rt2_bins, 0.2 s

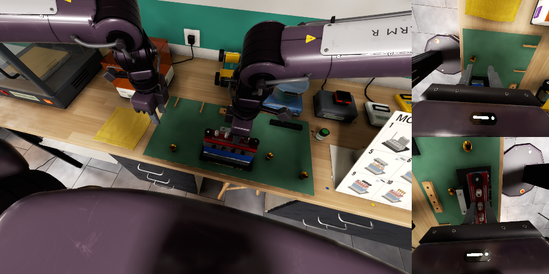R 400 -11 922, 0 0 -100, -100 1 0, 21. L 400 240 946, 0 0 -100, 100 0 0, 35. Base. Camera 121 18 1359, 50 12 -86, 24 -97 0

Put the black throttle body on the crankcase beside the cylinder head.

0 128 128 140 128 128 128 207 128 128 128 128 128 128 173 128 128 128
